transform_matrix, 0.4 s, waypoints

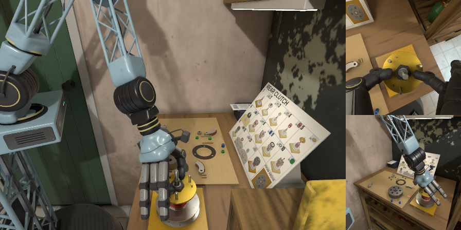R 486 -426 122, 25 -35 -90, -74 -67 6, 45, tips 0 -36 158, 30 119 162, 0 32 160, -30 119 162. Camera 329 -831 570, 31 83 -46, 93 -37 -4
matrix: 0.624 -0.741 0.250 0.486 -0.654 -0.670 -0.352 -0.426 0.428 0.056 -0.902 0.122; gripper: 0.045; thumb: 0.000 -0.036 0.158; index: 0.030 0.119 0.162; middle: 0.000 0.032 0.160; ring: -0.030 0.119 0.162

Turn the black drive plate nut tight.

matrix: 0.739 -0.595 0.316 0.486 -0.520 -0.802 -0.293 -0.427 0.428 0.052 -0.902 0.120; gripper: 0.037; thumb: 0.000 -0.031 0.158; index: 0.030 0.125 0.157; middle: 0.000 0.027 0.160; ring: -0.030 0.125 0.157
